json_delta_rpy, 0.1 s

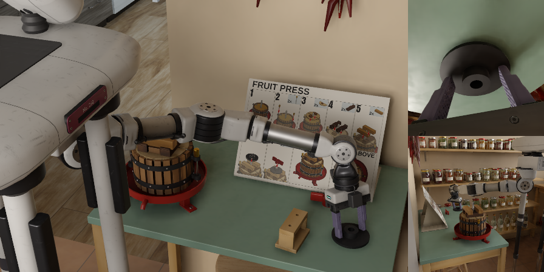R 548 -615 22, -21 -20 -96, 70 -71 0, 64. Base. Camera -825 -750 1113, 80 32 -51, 36 -93 -3

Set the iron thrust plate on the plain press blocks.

{"arm": {"grip": 0.22}}
